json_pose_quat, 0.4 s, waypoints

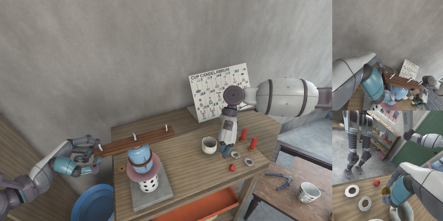R 606 -283 77, 0 0 -100, -43 90 0, 13, tips 22 35 153, 23 81 154, 9 55 79. L 749 165 291, -25 -89 -37, -96 27 0, 20, tips 25 -30 133, 26 -85 135, 9 -56 79. Camera 374 142 652, 69 -41 -59, -57 -82 -10
{"right": {"position": [0.606, -0.283, 0.077], "rotation": [0.001, 0.221, -0.975, -0.001], "gripper": 0.013, "thumb": [0.022, 0.035, 0.153], "index": [0.023, 0.081, 0.154], "middle": [0.009, 0.055, 0.079]}, "left": {"position": [0.749, 0.165, 0.291], "rotation": [0.445, 0.499, -0.662, 0.339], "gripper": 0.020, "thumb": [0.025, -0.030, 0.133], "index": [0.026, -0.085, 0.135], "middle": [0.009, -0.056, 0.079]}}

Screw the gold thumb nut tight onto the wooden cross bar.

{"right": {"position": [0.584, -0.170, 0.197], "rotation": [0.000, 0.359, -0.934, -0.001], "gripper": 0.000, "thumb": [0.022, 0.045, 0.151], "index": [0.025, 0.070, 0.152], "middle": [0.009, 0.054, 0.079]}, "left": {"gripper": 0.004, "thumb": [0.025, -0.039, 0.130], "index": [0.028, -0.073, 0.131]}}
